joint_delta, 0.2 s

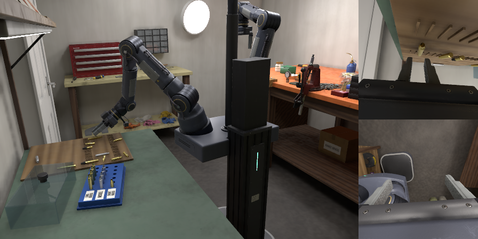R joints 50 -13 38 80 -12 105 -17, 303 -347 408, 0 0 -100, 0 -100 0, 110. L joints 32 31 -5 118 -116 57 -28, 338 578 46, 3 83 -56, -100 3 0, 24. Torso joints 528. Base. Camera -1065 839 547, 84 -45 -31, -48 -88 -4

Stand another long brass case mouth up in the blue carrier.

L502498499503497499502500 B500500500
